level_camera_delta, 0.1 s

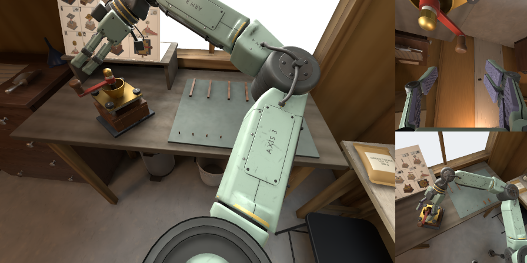R -298 212 456, -79 58 -22, 28 2 -96, 80. Base. Camera 486, 0 75 67, 100 0 0

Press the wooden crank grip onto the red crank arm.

R512483504500500500500
